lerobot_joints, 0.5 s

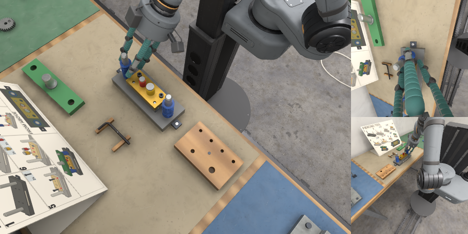R joints 19 122 27 104 25 31 -34, -120 -415 948, -17 -46 -87, -65 71 -25, 49. Torso joints 716. Base. Camera 243 -643 1564, -24 31 -92, 71 70 5
{"j1.pos": 18.9, "j2.pos": 121.7, "j3.pos": 27.2, "j4.pos": 103.9, "j5.pos": 24.8, "j6.pos": 31.4, "j7.pos": -34.4, "grip.pos": 39, "t1.pos": 716.1, "forward.pos": 0.0, "left.pos": 0.0, "turn_left.pos": 0.0}

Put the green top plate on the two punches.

{"j1.pos": 21.3, "j2.pos": 119.7, "j3.pos": 23.9, "j4.pos": 103.7, "j5.pos": 20.4, "j6.pos": 34.9, "j7.pos": -31.3, "grip.pos": 39, "t1.pos": 716.1, "forward.pos": 0.0, "left.pos": -0.1, "turn_left.pos": 0.0}
